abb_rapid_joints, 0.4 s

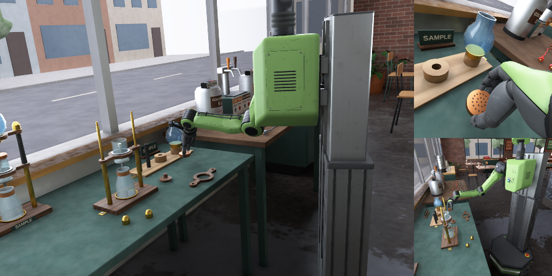R joints 16 36 79 -78 81, 524 -514 69, 20 2 -98, 13 -99 1, 50, tips 15 12 124, 24 77 126, 6 78 125, -10 42 56. Torso joints 660. Base. Camera 31 1014 595, 23 -93 -28, -97 -22 -7
MoveAbsJ [16.3,35.5,78.7,-78.0,81.4], vmax, fine, tool0;
g_MoveTo 50.2;
Set_thumb [14.8,12.4,124.4];
Set_index [23.8,77.3,125.6];
Set_middle [6.3,77.9,125.2];
Set_ring [-10.4,42.3,56.0];
Set_torso [659.9];
Set_base [0.0,0.0,0.0];

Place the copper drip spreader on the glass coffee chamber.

MoveAbsJ [22.2,34.1,88.5,-90.4,72.8], vmax, fine, tool0;
g_MoveTo 35.2;
Set_thumb [16.1,30.9,121.9];
Set_index [22.6,67.7,124.3];
Set_middle [6.2,68.7,123.2];
Set_ring [-10.4,42.4,55.9];
